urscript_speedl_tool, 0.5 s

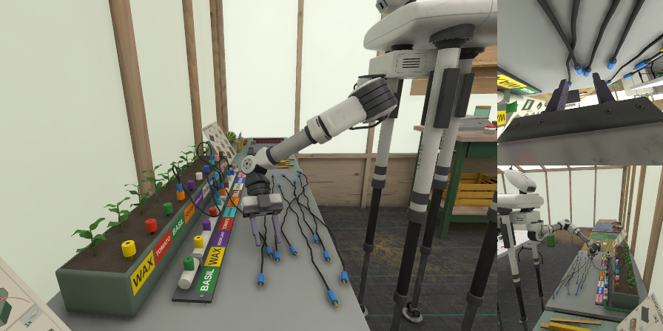R 43 375 567, 14 71 -69, 98 0 19, 46. Base. Camera 413, -1 28 96, 100 2 0

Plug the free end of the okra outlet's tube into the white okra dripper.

speedl(in_tool([0.012, 0.001, 0.011, 0.00, 0.01, -0.02]), a=5)
rq_move(218)
set_base([0.000, 0.000, 0.000])
